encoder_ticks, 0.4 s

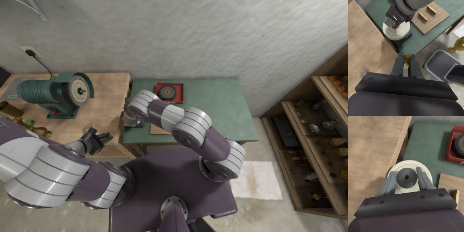R joints -49 55 29 71 60 -30 150, 510 179 946, 72 16 -67, 22 -97 0, 55. L joints 53 10 50 117 86 42 -21, 314 283 1020, 52 -41 -75, -81 -52 -28, 18. Torso joints 830. Base. Camera 7 -10 1688, 48 -10 -87, -20 -98 0
1491,2673,2373,2860,2727,1703,3756,55,2655,2164,2621,3380,3025,2521,1806,18,830,0,0,2048

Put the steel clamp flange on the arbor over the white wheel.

1491,2711,2379,2826,2711,1697,3775,45,2655,2165,2621,3380,3025,2521,1806,0,830,0,0,2048
